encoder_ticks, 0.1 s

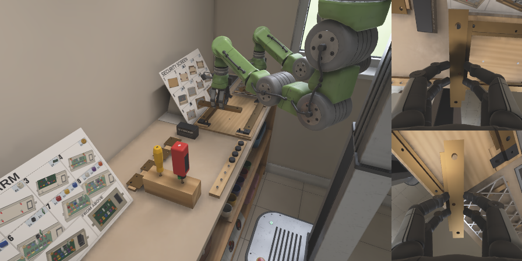R joints 34 -29 84 55 55 -141 54, 393 -411 119, 0 0 -100, 83 -55 0, 22, tips 18 -19 145, 18 19 145, -18 19 145, -18 -19 145. L joints -34 -3 77 33 128 137 -106, 468 -67 145, 0 0 -100, 3 -100 0, 22, tips 18 19 146, 18 -19 146, -18 -19 146, -18 19 145. Torso joints 789. Base. Camera 122 861 676, 38 -74 -56, -90 -44 -3
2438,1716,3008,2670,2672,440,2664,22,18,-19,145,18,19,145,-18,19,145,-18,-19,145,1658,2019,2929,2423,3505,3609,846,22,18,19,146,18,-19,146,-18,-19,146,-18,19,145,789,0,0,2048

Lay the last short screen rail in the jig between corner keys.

2438,1716,3008,2670,2672,441,2665,8,18,-4,140,18,-2,137,-18,-1,136,-18,3,136,1643,1997,2860,2473,3560,3538,897,8,18,5,140,18,2,137,-18,3,137,-18,-3,137,789,0,0,2048
